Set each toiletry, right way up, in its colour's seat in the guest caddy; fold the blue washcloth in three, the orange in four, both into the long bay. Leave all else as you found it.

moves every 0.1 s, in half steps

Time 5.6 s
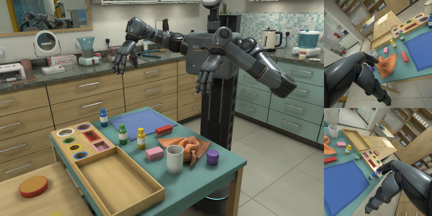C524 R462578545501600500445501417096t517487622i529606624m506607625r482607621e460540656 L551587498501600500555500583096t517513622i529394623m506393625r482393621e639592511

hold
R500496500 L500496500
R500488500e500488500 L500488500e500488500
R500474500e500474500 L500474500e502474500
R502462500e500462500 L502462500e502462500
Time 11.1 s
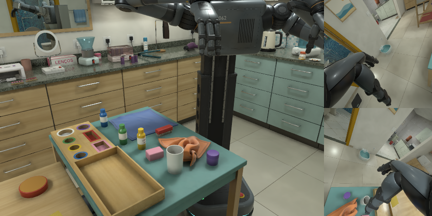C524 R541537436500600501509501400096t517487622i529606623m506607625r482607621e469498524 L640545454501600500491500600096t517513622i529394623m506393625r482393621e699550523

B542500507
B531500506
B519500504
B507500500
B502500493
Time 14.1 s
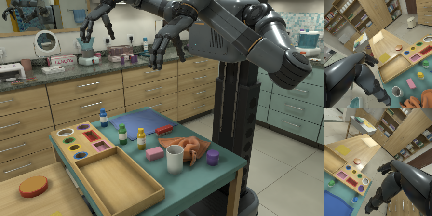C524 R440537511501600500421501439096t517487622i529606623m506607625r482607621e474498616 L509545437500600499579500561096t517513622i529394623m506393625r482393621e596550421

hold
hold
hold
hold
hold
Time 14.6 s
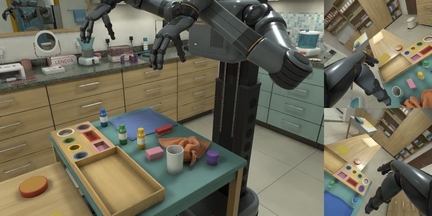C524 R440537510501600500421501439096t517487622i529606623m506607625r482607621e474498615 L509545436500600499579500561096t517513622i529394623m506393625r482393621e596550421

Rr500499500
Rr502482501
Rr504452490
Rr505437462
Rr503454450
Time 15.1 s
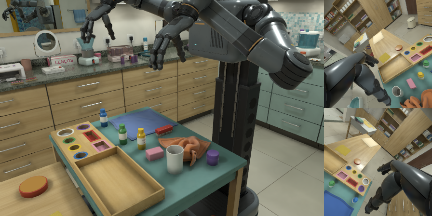C524 R440537510501600500421501439096t517487622i529606623m506607625r487549600e474498615 L510545436500600499579500561096t517513622i529394623m506393625r482393621e596550421

hold
Rr500497479
Rr500500492
R500502500t500502501i500498501m500498500r500500495 L502502498
R498522502t500507502i499493501m500492500 L512512486e537488494
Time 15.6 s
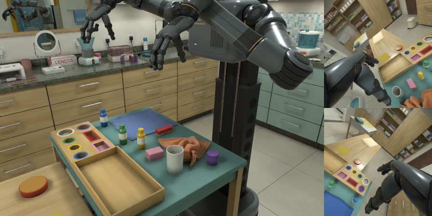C524 R440537510501600500421500439096t517488622i529605624m506606625r487541567e474498615 L510546436500600500579500561096t517513622i529394623m506393625r482393621e597550421

R495548503t500511502i499489501m500488500 L527524472500498500500e568484495
R491574505t500510501i499488500m500488500 L544538455500496500500
R489596504t500512500i499489500m500488500 L556550442502496500500
R489606504t500501500i500499500m500499500 L561556437500496500500
R487606506500502502500t500506501i500497501m500496500r500500499 L561556435500496500500e590534545
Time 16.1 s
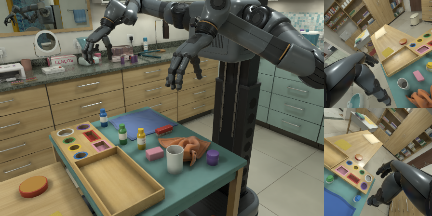C524 R438561511501600501421501439074t517501624i528591625m506592625r487540567e473503616 L524558422500600500577500564096t517513622i529394623m506393625r482393621e620552425

R487606508t500503500i500497500m500497500r500499500 L559556435500494500500e577540551
R487606508t500502500i500496500m500495500 L559556435500494500500
R487608506t500501499 L561556435498494500500
R487606506i500501500m500499500 L561556437
R487606506498502500500t500505500i500498500m500497500r500501499 L561558435500496500500
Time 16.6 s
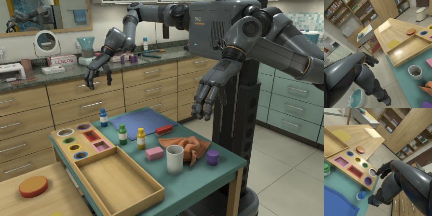C524 R434590513500600501420501440067t517505624i527588625m506587625r487540567e470515614 L540573404500600500574500567096t517513622i529394623m506393625r482393621e639560440

R487604506t500501500i500499500m500499500r500501500e490546484 L559556435500494500500
R489590506t500503500m500498500 L559556435500494500500
R491564505500500502500t499500500m500501500 L559556437500496500500
R495536503 L551548448500496500500
Rt500499500 L539534460498496500500
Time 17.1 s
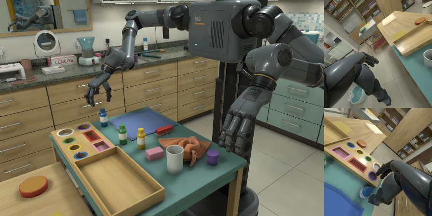C524 R432608514500600500420500440064t516507624i527587625m506587625r487541567e468525612 L556587389500600501572500570096t517513622i529394623m506393625r482393621e647563451

R500500500 L522518477
R500500500 L507506493
hold
hold
L500500500
hold
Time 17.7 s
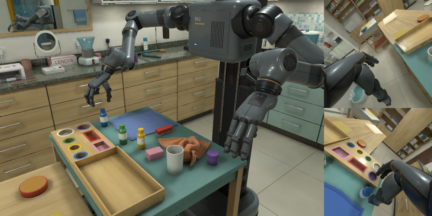C524 R432608514500600500420500440064t517506624i527587625m506587625r487541567e468525612 L557589387500600500571500570096t517513622i529394623m506393625r482393621e648563452

R500500500t500502500i500499500m500498500
R502508502t500504500i500496500m500495500
R505522505500502500500t500504500
R507538505t500504500i500496500m500495500
R504550503t500504500i500496500m500495500
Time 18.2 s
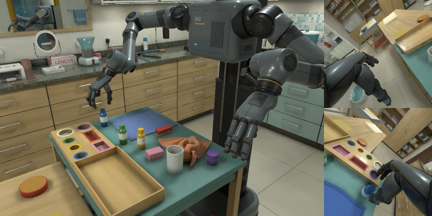C524 R433612515500600500420500441056t517510624i527583625m506582625r487541567e468527611 L557589387500600500571500570096t517513622i529394623m506393625r482393621e648563452

R500554502t500504500i500496500m500495500
R500556500t500504500i500495500m500495500
R500548500t500504500i500495500m500495500
R500536500t500504500i499495500m500495500
R500518500t500504500i499494500m500495500
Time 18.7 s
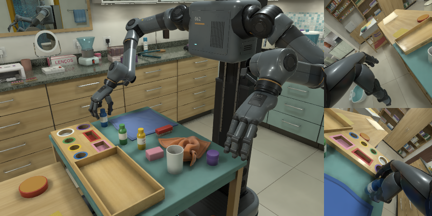C524 R433626515500600500419500441043t517516624i526576625m506574625r487541567e468536609 L557589387500600500571500570096t517513622i529394623m506393625r482393621e648563452

Rt500504500i499494500m500495500
R500500500t500504500i499494500m500495500
Rt500505500i499494500m500495500
Rt500505500i499494500m500495500
Rt500505500i499494500m500495500
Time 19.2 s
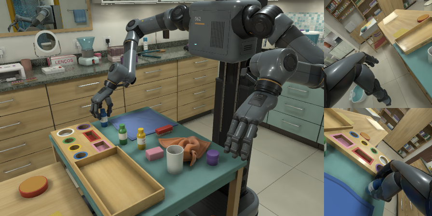C524 R433626515500600500420500441030t517521624i525567625m506567625r487541567e468537609 L557589387500600500571500570096t517513622i529394623m506393625r482393621e648563452

Rt500501500i500498500m500499500
Rt500507499i500496499m500497499r500500499
Rt501514497i500494498m500495498r500500497
Rt501518496i499492498m500493497
Ri499492498r500500497
Rt501518496i499490497m500491497r500500497
R500498500r500500497
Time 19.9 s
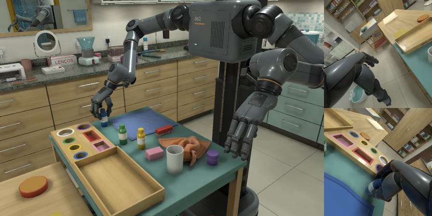C524 R433626515500600500420500441026t517523624i525566625m506566625r487541563e468537609 L557589387500600500571500570096t517513622i529394623m506393625r482393621e648563452

R500482500t502517496r500500497
R500462500e497472506
R502442490r500500497e495462505
R500434476e491466494
R495454442
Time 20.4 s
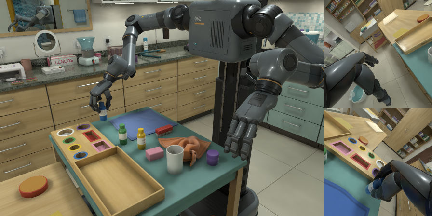C524 R433615513500600500419500441026t517523624i525565625m506565625r487541559e467530609 L557589387500600500571500570096t517513622i529394623m506393625r482393621e648563452

R492482414t502518496r500501498
R491498397
R489500395
R493500397r500501499
R494498400e489522409
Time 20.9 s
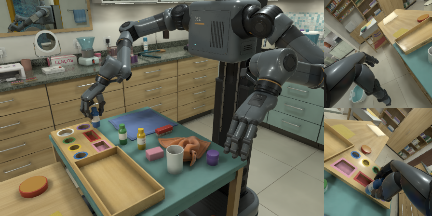C524 R431614487500600500420501441026t517523624i525565625m506565625r487542557e461539588 L557589387500600500571500570096t517513622i529394623m506393625r482393621e648563452

R492500399e494516404
R491500397
R491500397
R490500399
R490500399
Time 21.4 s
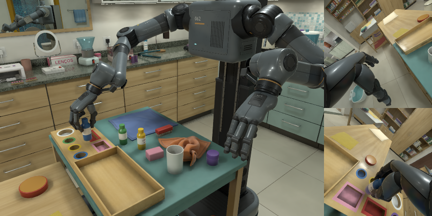C524 R428614459500600501420501441026t517523624i525565625m506565625r486542556e463543561 L557589387500600500571500570096t517513622i529394623m506393625r482393621e648563452

R492502403
R494510428
R496520461
R496518485
R496508497
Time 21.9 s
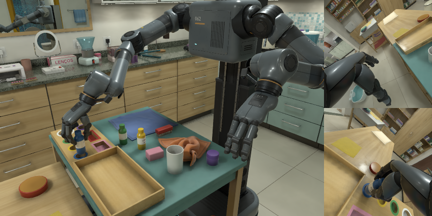C524 R427617442500600501420500441026t517523624i525565625m506565625r486542556e470545542 L558589387500600500571500570096t517513622i529394623m506393625r482393621e648563452

hold
hold
hold
R500502500
R498506502t503518496
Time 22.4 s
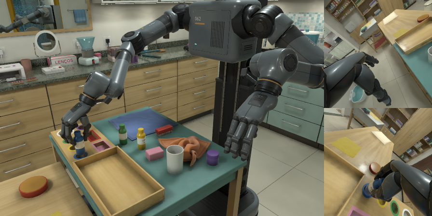C524 R427617442500600500420500441026t517523624i525565625m506565625r486542556e470546542 L557589387500600500571500570096t517513622i529394623m506393625r482393621e648563452

R496508501502500502500
R496508501
R498508500
R500510500
R500512500
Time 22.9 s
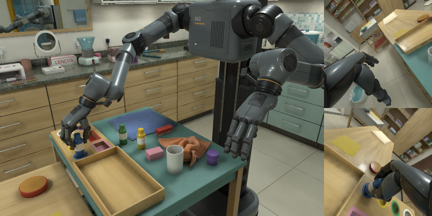C524 R426620442499600501420499441026t517523624i525565625m506565625r486542556e472547541 L557589387500600500571500570096t517513622i529394623m506393625r482393621e648563452

R500516502e503502496
R502518502e503502496
R500516500
R500512500
R500506500
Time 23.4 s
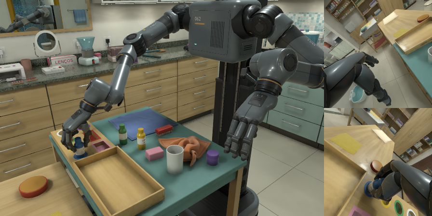C524 R426624443499600501420499441026t517523624i525565625m506565625r486542556e473548540 L557589387500600500571500570096t517513622i529394623m506393625r482393621e648563452

R500502500
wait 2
Rt501509499i500495499m500496499
Rt500499500i500499500m500499500
Ri500501500m500501500
Rt500499500i500502500m500502500
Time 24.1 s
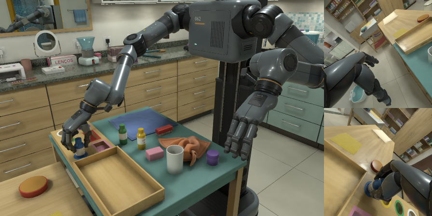C524 R426624443499600501420499441030t517520624i525566625m506566625r486542556e473548539 L557589387500600500571500570096t517513622i529394623m506393625r482393621e648563452

Rt500499500i500503500m500503500
Rt500498500i500503500m500503500
Rt500493500i501510500m500510500r500499504
Rt500489499i501514499m500514499r500498506
Rt500486499i502517499m500517499r500497507
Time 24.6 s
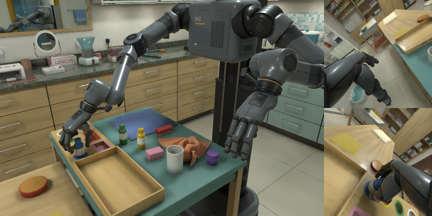C524 R426624443499600501420499441050t517512624i526578625m506578625r487541560e473548539 L557589387500600500571500570096t517513622i529394623m506393625r482393621e648563452

Rt500491500r500499506
Rt500496500r500500505
Ri500502500
hold
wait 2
R500498500
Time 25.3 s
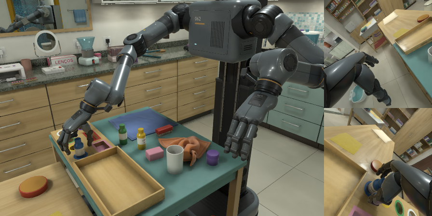C524 R426624443499600501420499441065t517506624i527587624m506587624r487540566e473548539 L557589387500600500571500570096t517513622i529394623m506393625r482393621e648563452

R502488500
R502472500
R502450500500498500500
R500430502500494500500
R514430512500490500500
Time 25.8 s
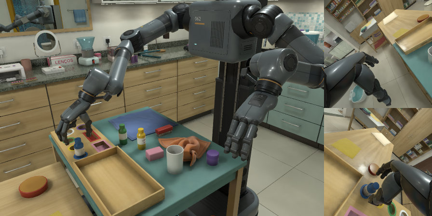C524 R427612443498600500421499438065t517506624i527587624m506587624r487540566e469544543 L557589387500600500571500570096t517513622i529394623m506393625r482393621e648563452

R537446532500486500500e462470559
R557470550500486498500e467482578
R569492562500486498500e475494581
R576506567500486498500e483500580
R576510567500488498500e490502575
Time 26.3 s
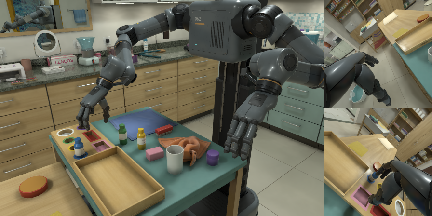C524 R443607457498600500430498429065t517506624i527587624m506587624r487540566e461540563 L557589387500600500571500570096t517513622i529394623m506393625r482393621e648563452

R578512568500488498500e494502572
R578512568502486498500e497500566
R569508560502488498500e499496557
R555508548501490496500
R538508531
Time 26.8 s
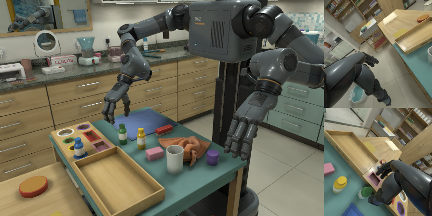C524 R461609473500600499437499422065t517506624i527587624m506587624r487540566e461540579 L557589387500600500571500570096t517513622i529394623m506393625r482393621e648563452

R516504513
hold
R500502500
hold
hold
hold
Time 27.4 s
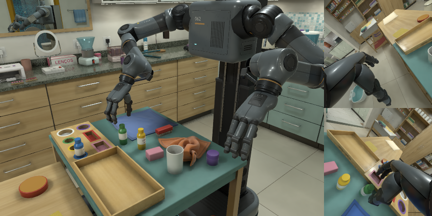C524 R462609474500600500437500422065t517506624i527587624m506587624r487540566e461540581 L557589387500600500571500570096t517513622i529394623m506393625r482393621e648563452

R502510498t500505500i499494500m500495500
R503522496502498502500
R502536498t500505500i499494500
R500546500500500500500t500505500i499495500m500495500
R500552500i499495500m500495500
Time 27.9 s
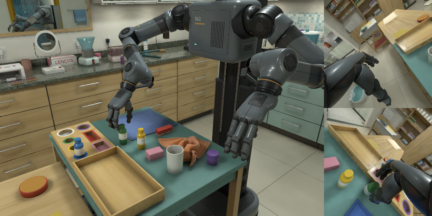C524 R463618473500600501438500421052t517512624i527580624m506581624r487540566e462545579 L557589387500600500571500570096t517513622i529394623m506393625r482393621e648563452

R498552500t500504500i500495500
R500542500t499504500i500495500m500496500
R500530500t499504500i500496500m500496500
R500516500t500504500i500496500m500496500
Rt500504500i500496500m500496500
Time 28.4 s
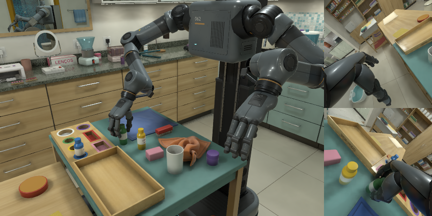C524 R463627473500600500438500421039t517518624i526573624m506575624r487540566e464550578 L557589387500600500571500570096t517513622i529394623m506393625r482393621e648563452

Rt500504500i500496500m500496500
Rt500504500i500496500m500496500
Rt500504500i500496500m500496500
Rt500504500i500496500m500496500
Rt500504500i500496500m500496500
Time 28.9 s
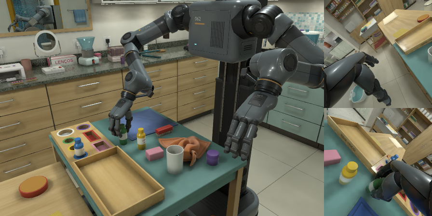C524 R463626473500600500438500422029t517523624i525568625m506568624r487540566e464550578 L557589387500600500571500570096t517513622i529394623m506393625r482393621e648563452

Rt500499500i500501500m500496500
Rt500503499i500499500m500499500
Rt501510498i500496499m500498499r500500498
Rt501514497i500494498m500497498r500500497
Rt501510498i500496499
R500496500t501510498i500495499m500495499r500500497
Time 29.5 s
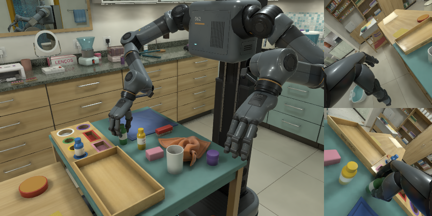C524 R462626473500600500438500422027t517525623i525568624m506568624r487540564e464550578 L557589387500600500571500570096t517513622i529394623m506393625r482393621e648563452

R500478500m500495499r500500497e492482501
R498458502
R484442499r500500497
R462438500
R427460498t501511498i500494499m500495498r500501497
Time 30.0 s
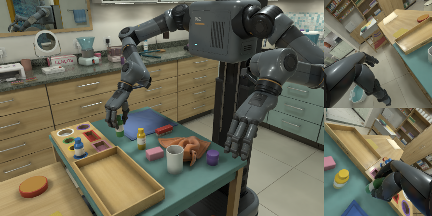C524 R458615473499600500438500422027t517524623i525568625m506568624r487540560e461543580 L558589387500600500571500570096t517513622i529394623m506393625r482393621e648563452

R401488496t501512498m500494498e491470494
R388500494t501514497i499493498r500501498
R387500496t501515497i499492498m500493498r500501498
R389500498r500501499
R389498496r500501499
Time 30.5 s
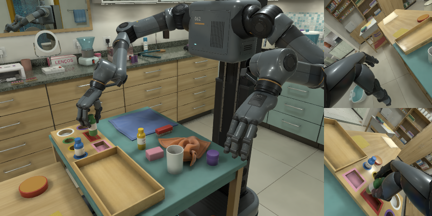C524 R429614472500600501438500421026t516525624i525567625m506568624r487542557e460538576 L557589387500600500571500570096t517513622i529394623m506393625r482393621e648563452

R391500496
R395502497e499488455
R425512498500500500500
R458520497
R484518499
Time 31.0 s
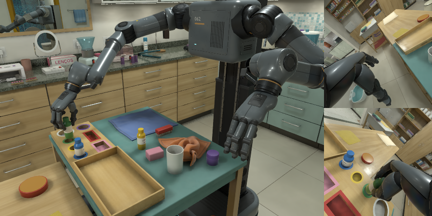C524 R407617471500600500438501421026t516525624i525567625m506568624r486543556e460537565 L557589387500600500571500570096t517513622i529394623m506393625r482393621e648563452

hold
R500500502
hold
hold
R502506502498500502500
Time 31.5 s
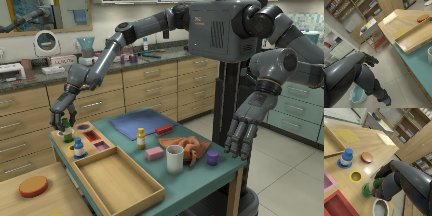C524 R406618471500600500438500421026t516525624i525567625m506568624r486543556e460537565 L557589387500600500571500570096t517513622i529394623m506393625r482393621e648563452

R502512502497500504500
R502512502
R500508502
R500512502
R500518500
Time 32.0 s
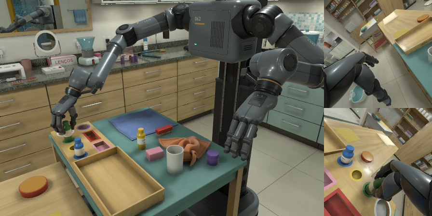C524 R406621471498600499438498422026t516525624i525567625m506568624r486543556e461539565 L557589387500600500571500570096t517513622i529394623m506393625r482393621e648563452

R502518498498500500500
R500516500
R500512500
R500506500
hold
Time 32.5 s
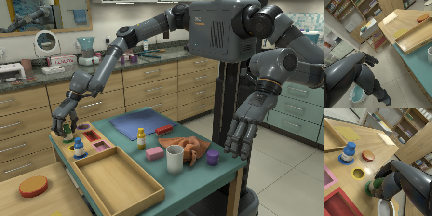C524 R406625471499600498438498422026t516525624i525567625m506568624r486543556e462542564 L557589387500600500571500570096t517513622i529394623m506393625r482393621e648563452

hold
Rt502511498i500494499m500495498
Rt501504499i500498499m500498499
Rt500499500i500501500m500501500
Ri500501500
Rt500498500i500502500m500502500
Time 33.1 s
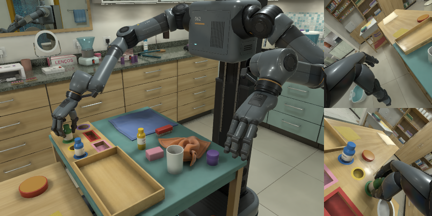C524 R406625471499600498438498422029t517523624i525569625m506569625r486543556e462542564 L557589387500600500571500570096t517513622i529394623m506393625r482393621e648563452

Rt500498500i500502500m500503500
Rt500494500i501506500m500506500r500499502
Rt500490500i501511500m500511500r500499505
Rt500486500i501515500m500514500r500497506
Rt500488500i501512500m500512500r500498506
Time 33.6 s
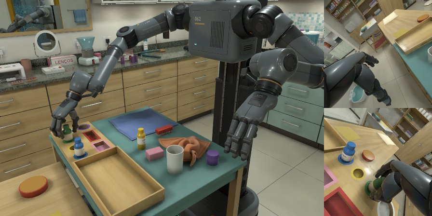C524 R406625471498600498438498422050t517514624i527580625m506580625r487541560e462542564 L557589387500600500571500570096t517513622i529394623m506393625r482393621e648563452

Rr500499505
Ri500503500r500500504
hold
hold
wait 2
R500494500
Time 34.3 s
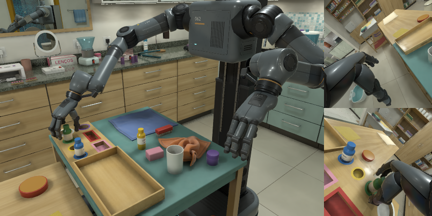C524 R406625471498600498438498422065t516506624i527587625m506587625r487540566e462542564 L557589387500600500571500570096t517513622i529394623m506393625r482393621e648563452

R502478500
R502458500
R502436502
R510422500e486454524
R543438497502500498500
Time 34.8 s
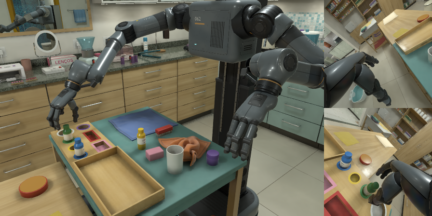C524 R407612471498600498438497422065t517506624i527587625m506587625r487540566e459535569 L557589387500600500571500570096t517513622i529394623m506393625r482393621e648563452

R578464493
R599486490
R607500489
R607506487
R607506487
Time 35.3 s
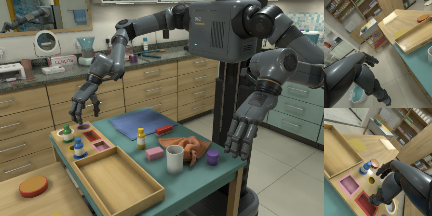C524 R432607469499600499438498422065t517506624i527587625m506587625r487540566e459535576 L557589387500600500571500570096t517513622i529394623m506393625r482393621e648563452

R607506487e503512496
R609506488502500498500
R609504488
R607506487
R607506487
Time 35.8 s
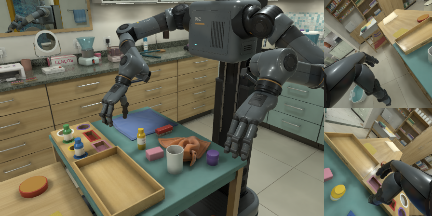C524 R462608466499600500438499422065t517506624i527587625m506587625r487540566e460540573 L557589387500600500571500570096t517513622i529394623m506393625r482393621e648563452

R603506489e509522469
R586506492e509518469
R564502492e506512475
R535504498e505510485
R511500498500500498500
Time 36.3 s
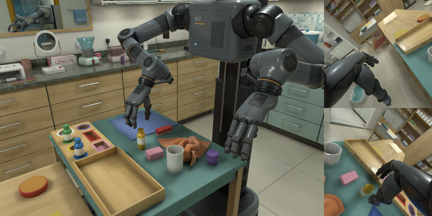C524 R482609464499600500438500422065t517506624i527587625m506587625r487540566e463545566 L558589387500600500571500570096t517513622i529394623m506393625r482393621e648563452

hold
hold
hold
hold
R500510498t500505500i500496500m500495500
